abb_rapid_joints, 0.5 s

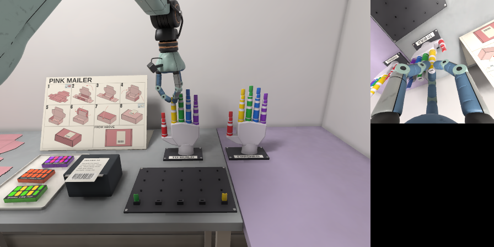R joints -13 35 71 -4 65 -45, 577 129 215, 4 -2 -100, 50 86 0, 9, tips 0 -13 145, 10 6 145, -12 7 145. Torso joints 258. Base. Camera -16 -276 400, 80 48 -36, 51 -86 -3
MoveAbsJ [-13.2,34.5,70.7,-3.9,64.7,-45.2], vmax, fine, tool0;
g_MoveTo 9.3;
Set_thumb [0.0,-12.6,144.9];
Set_index [10.1,5.7,144.6];
Set_middle [-12.2,6.5,144.7];
Set_torso [258.2];
Set_base [0.0,0.0,0.0];

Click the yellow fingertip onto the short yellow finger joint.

MoveAbsJ [-13.2,34.4,70.3,-3.8,65.6,-45.3], vmax, fine, tool0;
g_MoveTo 0.0;
Set_thumb [0.0,-11.5,144.3];
Set_index [8.3,4.3,143.7];
Set_middle [-10.2,5.0,143.4];
Set_base [-0.2,0.0,0.0];
